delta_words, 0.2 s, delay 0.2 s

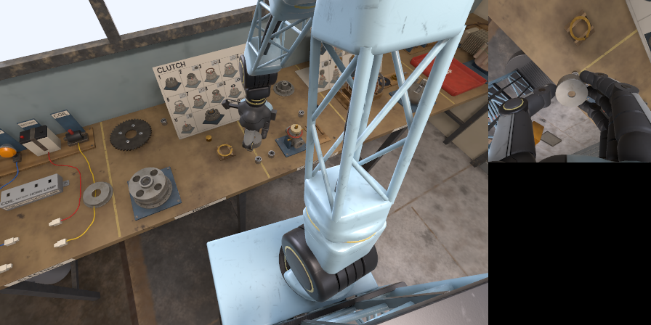R 32 661 514, -1 100 0, 31 0 95, 52, tips 0 -35 175, 30 26 177, 0 40 179, -30 28 177. Camera 835, 0 85 53, 100 0 0

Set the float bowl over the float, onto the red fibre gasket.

R right 81 away 46 ccw 23 tipright 1 close 15t500510498i500498500m500487498r500499500
